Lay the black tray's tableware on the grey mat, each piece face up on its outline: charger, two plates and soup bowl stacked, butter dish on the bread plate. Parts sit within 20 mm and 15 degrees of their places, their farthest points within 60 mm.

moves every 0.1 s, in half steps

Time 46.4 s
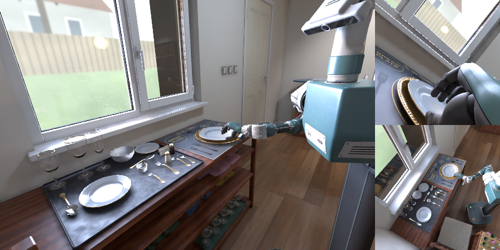C518 R554600495457573554454431556023t515528624i521566625m504565625r487566621l472568609e667583476

R401502405502482501500e400568502
R401502405502482501500e399572487
R401502405500480503500e400568475
R403504406500480503500e402564465
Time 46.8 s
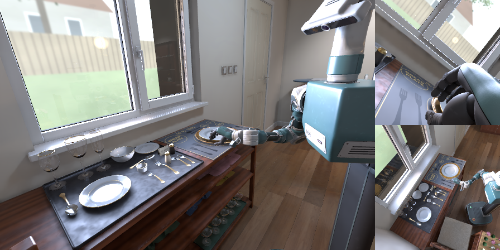C518 R534601477451571550448430549022t516528624i521566625m504565625r487566621l472568609e646598474

R404502404500480503500e404556459
R404502404500480503500e403546453
R403502406500480503500e403538453
R403502406500482503500e404530451
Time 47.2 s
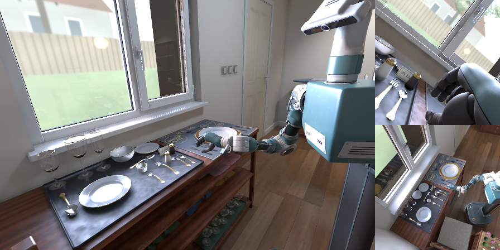C518 R514601458444570543443429542022t516528624i521566625m504565625r487566621l472568609e627608464

R403502406500482503500
R403502406500480503500
R404504404500480503500
R405504405500480503500e413502450
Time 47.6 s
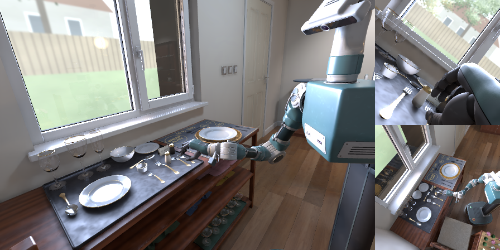C518 R494602439438569537440428534022t516528624i521566625m504565625r487566621l472568609e608612453

R403502406500482503500e413494453
R403502409499482502500e414488451
R403502406499482502500e413478457
R404504407500480503500e414474458
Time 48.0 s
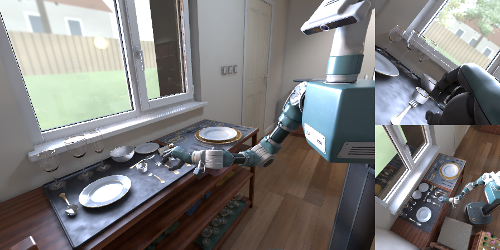C518 R474602420433568529437427526022t516528624i521566625m504565625r487566621l472568609e590610443

R404506407500480503500e419470452
R407512409499482502500e426468442
R414512417499484502500
R427516430499486502500
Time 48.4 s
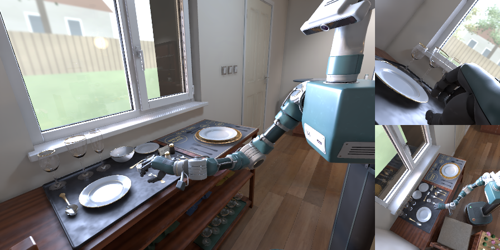C518 R455603402429567521435426517022t516528624i521566625m504565625r487566621l472568609e575603432

R447516450499488502500
R469514468
R488508486
hold
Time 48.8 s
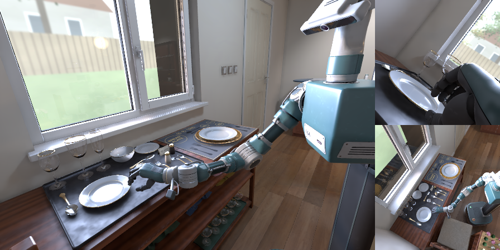C518 R447606394427567517435425514022t516528624i521566625m504565625r487566621l472568609e569600426

hold
hold
R500500500
R496504499
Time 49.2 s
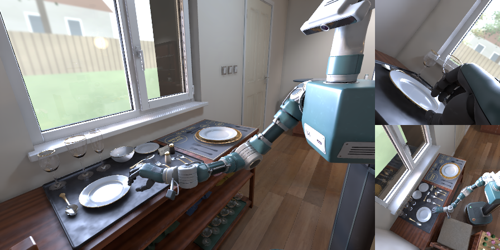C518 R447606394427567517435425514022t516528624i521566625m504565625r487566621l472568609e569600426

R489510502
R479520505500498500500e483486500
R468528507e470472503
R463528508e462464502
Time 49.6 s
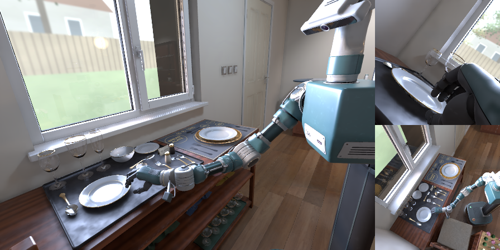C518 R442610395427567516435425514022t516528624i521566625m504565625r487566621l472568609e566597426

R463520508e460460498
R465508507e462460498
R468502507e463458496
R472500505e469462492
